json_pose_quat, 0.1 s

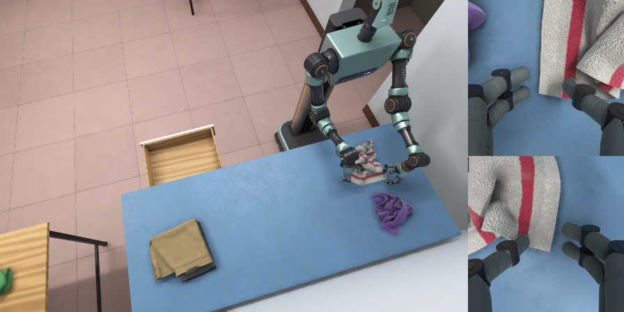R 546 -130 840, 21 25 -95, 76 -65 0, 34, tips 0 -26 145, 12 24 147, -12 25 147. L 625 71 842, -4 -20 -98, -100 5 3, 34, tips 0 26 145, 12 -25 146, -12 -25 147. Base. Camera 836 -882 2301, -39 10 -91, 31 95 -4
{"right": {"position": [0.546, -0.130, 0.840], "rotation": [0.070, -0.896, -0.412, -0.148], "gripper": 0.034, "thumb": [0.000, -0.026, 0.145], "index": [0.012, 0.024, 0.147], "middle": [-0.012, 0.025, 0.147]}, "left": {"position": [0.625, 0.071, 0.842], "rotation": [0.087, 0.686, -0.720, 0.059], "gripper": 0.034, "thumb": [0.000, 0.026, 0.145], "index": [0.012, -0.025, 0.146], "middle": [-0.012, -0.025, 0.147]}, "base": [0.000, 0.000, 0.000]}

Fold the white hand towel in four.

{"right": {"position": [0.546, -0.131, 0.826], "rotation": [0.065, -0.900, -0.404, -0.151], "index": [0.012, 0.025, 0.147]}, "left": {"position": [0.625, 0.073, 0.826], "rotation": [0.086, 0.686, -0.720, 0.059], "thumb": [0.000, 0.027, 0.146]}}
